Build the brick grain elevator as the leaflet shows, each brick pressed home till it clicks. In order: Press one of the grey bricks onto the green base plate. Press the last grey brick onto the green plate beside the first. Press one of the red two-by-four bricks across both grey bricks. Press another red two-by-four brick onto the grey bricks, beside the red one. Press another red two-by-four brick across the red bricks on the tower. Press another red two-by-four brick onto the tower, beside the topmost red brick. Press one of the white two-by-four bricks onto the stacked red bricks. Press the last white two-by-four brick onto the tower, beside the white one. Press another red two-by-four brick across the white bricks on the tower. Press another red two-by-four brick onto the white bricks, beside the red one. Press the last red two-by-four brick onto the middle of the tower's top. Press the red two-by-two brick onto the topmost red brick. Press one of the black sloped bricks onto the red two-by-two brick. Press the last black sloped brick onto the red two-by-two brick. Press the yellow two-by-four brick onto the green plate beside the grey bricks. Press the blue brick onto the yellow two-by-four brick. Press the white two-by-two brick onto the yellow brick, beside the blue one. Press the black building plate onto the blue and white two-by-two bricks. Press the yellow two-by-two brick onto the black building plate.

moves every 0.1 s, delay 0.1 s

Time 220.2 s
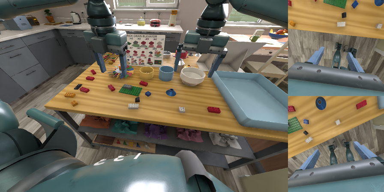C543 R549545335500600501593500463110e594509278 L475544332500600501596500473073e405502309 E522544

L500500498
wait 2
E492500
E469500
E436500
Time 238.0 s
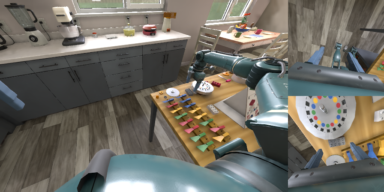C543 R588607391500600500519500402088e600540319 L416544287500600500590500544073e378502224 E480544

hold
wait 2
R500510498500501500500
R501519496e500502501
R501525496e499505501
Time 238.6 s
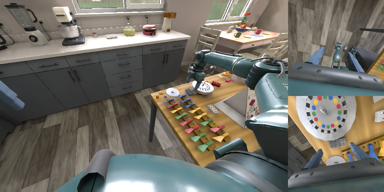C543 R588608391500600500518500402088e600540319 L416544287500600500590500544073e378502224 E480544

R500523498500500500500
R500520499
R500513500
R500506500
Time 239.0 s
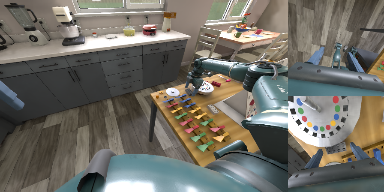C543 R588617390500600500518500402088e599543319 L416544287500600500590500544073e378502224 E480544

hold
R500500500
R501500500500500500460
R501500500500500500460
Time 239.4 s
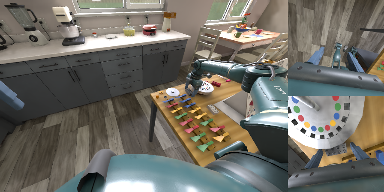C543 R588619390500600500518500402088e599544319 L416544287500600500590500544073e378502224 E480544

R500500500500500500460
R500500500500500500460
R500500500500500500460
R500500500500500500490
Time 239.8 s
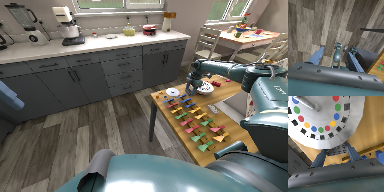C543 R588619390500600500518500402063e599544319 L416544287500600500590500544073e378502224 E480544

R500500500500500500490
R500500500500500500490
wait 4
R499489499
R497476497
R492463492500499500500
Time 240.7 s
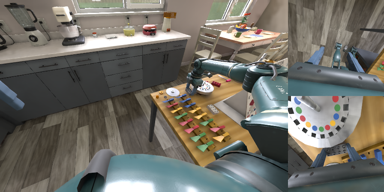C543 R588616390500600500518500402062e600543319 L416544287500600500590500544073e378502224 E480544

R486458485500497500500
R478461476500496500500
R472468469499495500500
R468474466499494500500
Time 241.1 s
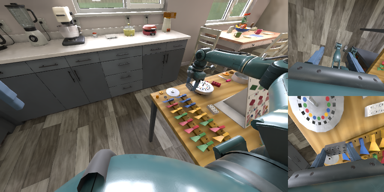C543 R581600382500600501522501402062e607537314 L416544287500600500590500544073e378502224 E480544

R467477464499494500500e511491488
R468481465499494501500e509492490
R471485468499495501500
R477491475499496501500
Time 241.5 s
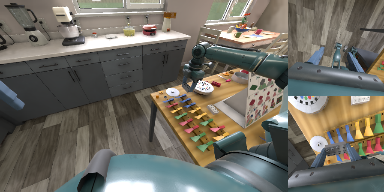C543 R568591368500600500530500405062e612533308 L416544287500600500590500544073e378502224 E480544

R483495482499497500500
R489498489499498500500
R493499493500498500500
hold
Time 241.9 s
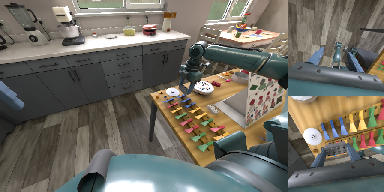C543 R561589361500600500534500406062e613533307 L416544287500600500590500544073e378502224 E480544

hold
hold
B497501496
B490504485
R500500499 B481509470
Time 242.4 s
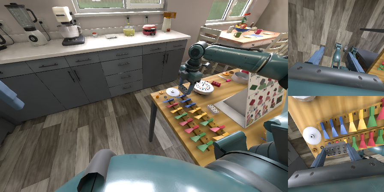C544 R561589360500600500535500406062e613533307 L416544287500600500590500544073e378502224 E480544

B471513455
B463517442
B457520433
B454522428
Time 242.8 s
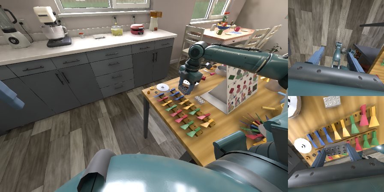C544 R561589360500600500535500406062e615533302 L416544287500600500590500544073e378502225 E480544

B454522427
B456522429
B461519436
B467516447
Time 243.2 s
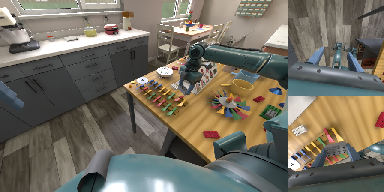C543 R561589360500600500535500406062e613533307 L416544287500600500590500544073e378502225 E480544

B475511460
B485507476
B495502490
B501496494
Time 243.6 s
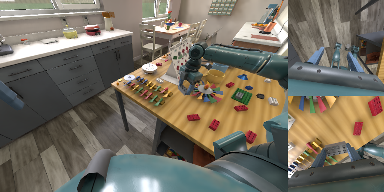C543 R561589361500600500535500406062e613533307 L416544287500600501590500544073e378502225 E480544

B503489488
B504482478
B504476470
B505471464
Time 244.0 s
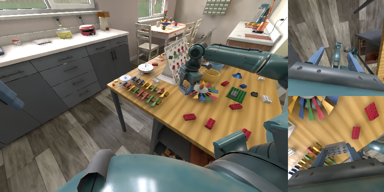C543 R561589360500600500535500406062e613533307 L416544287500600501590500544073e378502224 E480544

B505468459
B506465456
B506464455
B506464455
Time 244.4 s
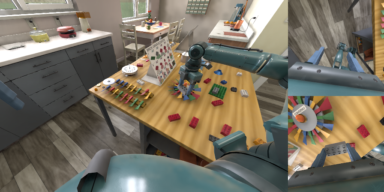C543 R561589360500600500535500406062e613533307 L416544287500600500590500544073e378502224 E480544

B506466457
B506469461
B505474466
B504479473
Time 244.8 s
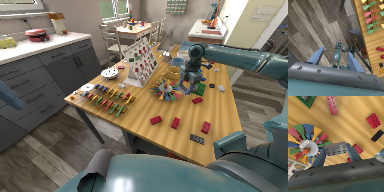C543 R561589360500600500535500406062e613533307 L416544287500600500590500544073e378502224 E480544

B503485480
B502491489
hold
hold
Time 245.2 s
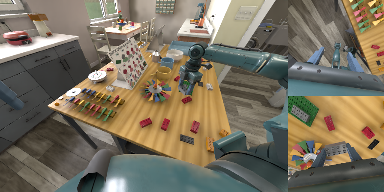C544 R561589360500600500535500406062e613533307 L416544287500600500590500544073e378502224 E480544

hold
hold
hold
R505494507500504500500
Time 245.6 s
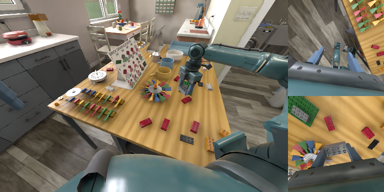C543 R561589360500600500535500406062e613533307 L416544287500600500590500544073e378502224 E480544

R511489514500509500500
R517493521500514500500
R520503526500517500500
R521511528500519500500
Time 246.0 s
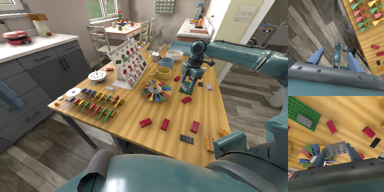C543 R565586365500600500524500403062e612532308 L416544287500600500590500544073e378502224 E480544

R522515528501519500500
R522517527501518499500
R522519527501518499500
R521520528501519500500
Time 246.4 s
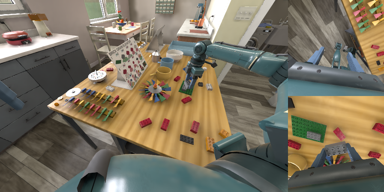C543 R574592377500600500497500400062e609534311 L416544287500600500590500544073e378502224 E480544

R522520528501518500500
R521520527501518500500
R520520526501517500500e480506517
R516517521500514499500
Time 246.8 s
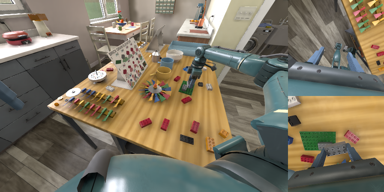C543 R582599387500600500473500404062e603537317 L416544287500600500590500544073e378502224 E480544

R512512515500510499500
R507508510501506500500
R505505506501504500500
R502502503
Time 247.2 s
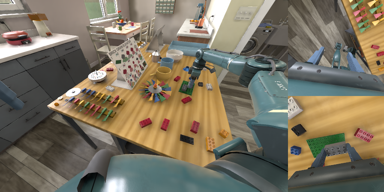C543 R589606396500600500455500411062e596540322 L416544287500600500590500544073e378502224 E480544

hold
hold
hold
hold
R501508502499501500500
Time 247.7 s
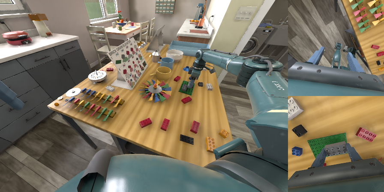C543 R589606396500600501454500411062e595540322 L416544287500600500590500544073e378502224 E480544

R502516503499502499500
R501520502
R500517501500501499500
R499514501
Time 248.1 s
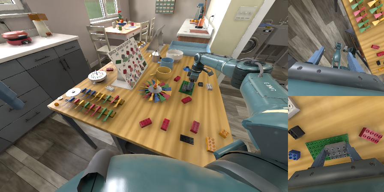C543 R590613397501600499452500412062e592543324 L416544287500600500590500544073e378502224 E480544

R499510501
R499506501
R499503500
R500502500
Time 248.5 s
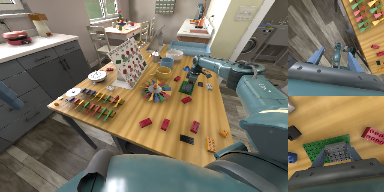C543 R589616398501600499452500412062e590545325 L416544287500600500590500544073e378502224 E480544

hold
R500501500
R500501499
hold
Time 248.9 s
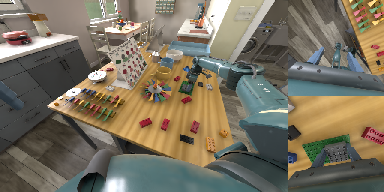C543 R589616398501600499452500412062e590545325 L416544287500600500590500544073e378502224 E480544

R500502500
R500507501
R500513500
R500516500
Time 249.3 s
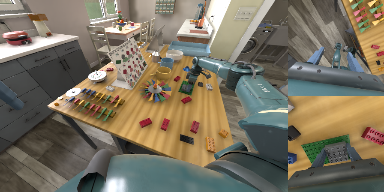C543 R589617398501600500452500412062e590546325 L416544287500600501590500544073e378502225 E480544

R500518500
R500516500
hold
hold
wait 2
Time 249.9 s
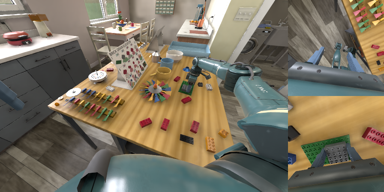C543 R589618398501600500452500412062e589547326 L416544287500600501590500544073e378502225 E480544

R501508500
R501502500500500500511
R501500500
hold
hold
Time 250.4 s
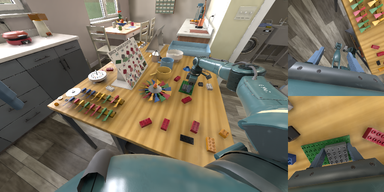C544 R589618397501600500452500413073e590546324 L416544287500600500590500544073e378502224 E480544

R499497500
R499488499500499500500
R497477496500497500483
R491472488500492500500e521479490
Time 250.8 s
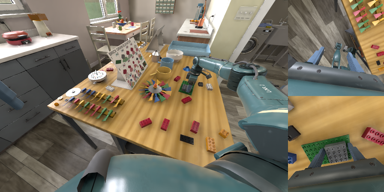C543 R589617397501600500452500412073e591545324 L416544287500600500590500544073e378502224 E480544

R483473479500487500500e527480485
R480483472499483501500e527488482
R478492470499482501500e523494483
R477498470499481501500
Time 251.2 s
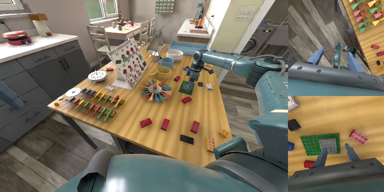C543 R583605390501600500468500405056e601538318 L416544287500600500590500544073e378502224 E480544

R477500469500481500500
R477500469500481500500
R478500470499481501500
R477500470499481501500
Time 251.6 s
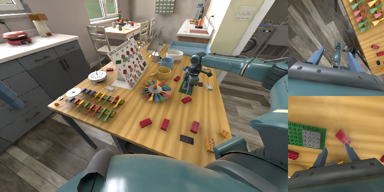C543 R575605378501600501491501400056e609537312 L416544287500600500590500544073e378502224 E480544

R477501469499481500500
R477500469499482500500
R477500470499481501500
R478500470500481501500
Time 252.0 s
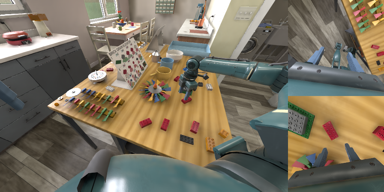C543 R564605364501600500522500402056e612537308 L416544287500600500590500544073e378502224 E480544

R478500470500481500500
R477500470500482500500e501497500
R477500470499482500500
R477500470499481501500
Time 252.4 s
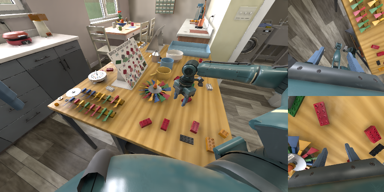C543 R554605351501600501548500412056e613537307 L416544287500600500590500544073e378502224 E480544

R478500470499481501500
R478500470500481500500
R477500470500481500500
R477500470499482500500
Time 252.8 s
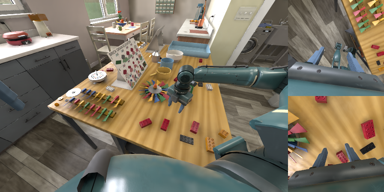C543 R545605339500600500570500429056e612538308 L416544287500600500590500544073e378502224 E480544

R479501471499482501500e490498511
R482502475500485501500
R486502482500489500500
R491503488499493500500
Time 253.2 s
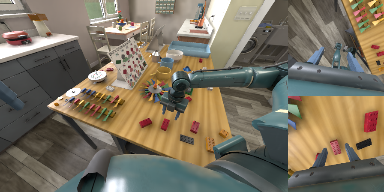C543 R536605327500600500586500449056e608537312 L416544287500600500590500544073e378502224 E480544

R495504493499496500500
R498503497500498500500
hold
hold
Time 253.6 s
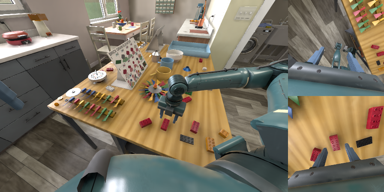C543 R533606323500600500590500455056e606537314 L416544287500600500590500544073e378502224 E480544

hold
hold
R499510501
R498520501500501500500
R498526500
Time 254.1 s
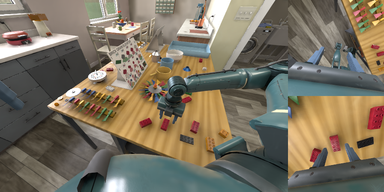C543 R533609324500600500590500455056e606538314 L416544287500600500590500544073e378502224 E480544

R499525500
R500520500
R500514500
R500507500
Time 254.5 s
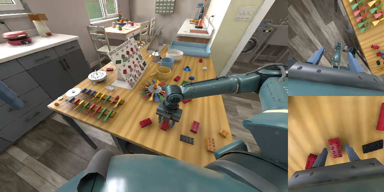C543 R533618324500600500589500455056e604542316 L416544287500600500590500544073e378502224 E480544

hold
hold
R500500500500501501460
R500500500500501501460
R500500500500500500460
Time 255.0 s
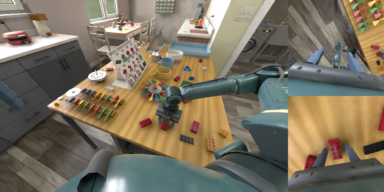C543 R533620324500600500589500455053e604543316 L416544287500600500590500544073e378502224 E480544

R500500500500500500460
R500500500500500500465
R500500500
hold
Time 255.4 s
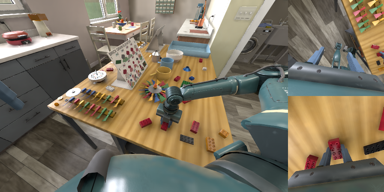C543 R533620324500600500589500454030e604543316 L416544287500600500590500544073e378502224 E480544

hold
R503489505500497500500
R507478511500493500500
R513472520500488500500
R519473526500485500500
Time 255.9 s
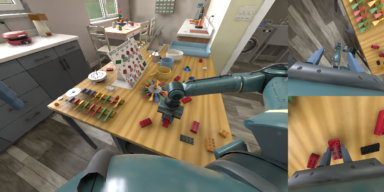C543 R535614327500600500592500461030e606541314 L416544287500600500590500544073e378502224 E480544

R521479530500483500500
R522487531500481500500
R522494531500480499500e506494495
R522498532500481499500
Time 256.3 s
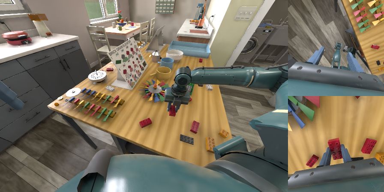C543 R542606338499600500598501482030e611538310 L416544287500600500590500544073e378502224 E480544

R522500532500481500500
R522501532500480500500
R522500531501480500500
R522500531501480500500
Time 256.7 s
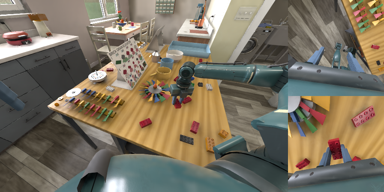C543 R553606352500600499599500513030e612537309 L416544287500600500590500544073e378502224 E480544

R522500531500481500500
R522500532500481500500
R522500532501481500500
R522500531501480500500
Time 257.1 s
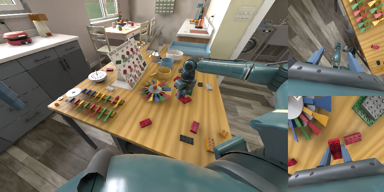C543 R562606366500600499592500540030e610537310 L416544287500600500590500544073e378502224 E480544

R522500531500480500500e491498509
R522500532500480500500e489498512
R522500532501481500500e487499512
R522500531501481499500
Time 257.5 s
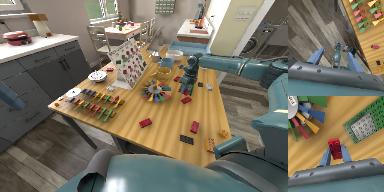C543 R572606379499600499577501564030e607537314 L416544287500600500590500544073e378502224 E480544

R522500531501481499500
R521502530500481500500
R518504525500484500500
R513505519501488500500
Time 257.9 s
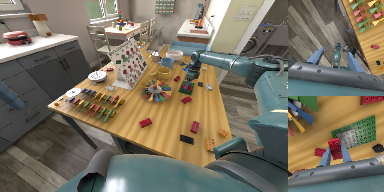C543 R581606391500600499557501582030e599538319 L416544287500600500590500544073e378502224 E480544

R508506512501493499500
R504505506500496499500
R502503502
hold
